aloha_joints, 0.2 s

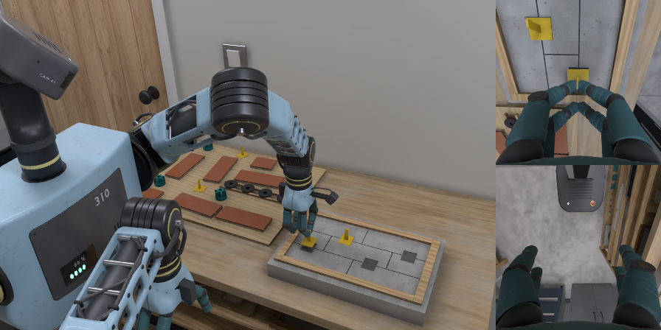R joints 91 23 -80 128 98 -98 15, 284 -21 211, 0 0 -100, 0 100 0, 112, tips 19 -66 131, 19 66 131, -19 66 131, -19 -66 131. L joints 125 -11 131 127 -103 -44 -8, 308 434 90, 1 2 -100, 0 -100 -2, 0, tips 19 5 130, 19 -8 131, -19 -5 130, -19 6 130. Torso joints 748. Base. Camera 676 -406 832, -44 73 -52, 88 47 -7
[2.190, -0.193, 2.282, 2.223, -1.803, -0.774, -0.141, 0.00, 0.019, 0.005, 0.130, 0.019, -0.008, 0.131, -0.019, -0.005, 0.130, -0.019, 0.006, 0.130, 1.595, 0.408, -1.390, 2.230, 1.706, -1.708, 0.263, 1.00, 0.019, -0.066, 0.131, 0.019, 0.066, 0.131, -0.019, 0.066, 0.131, -0.019, -0.066, 0.131, 0.748, 0.000, 0.000, 0.000]

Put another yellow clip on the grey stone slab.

[2.207, -0.184, 2.305, 2.253, -1.731, -0.728, -0.208, 0.00, 0.019, -0.004, 0.126, 0.019, 0.009, 0.123, -0.019, 0.008, 0.123, -0.019, -0.008, 0.123, 1.595, 0.408, -1.390, 2.231, 1.706, -1.708, 0.263, 1.00, 0.019, -0.066, 0.131, 0.019, 0.066, 0.131, -0.019, 0.066, 0.131, -0.019, -0.066, 0.131, 0.748, 0.000, 0.000, 0.000]
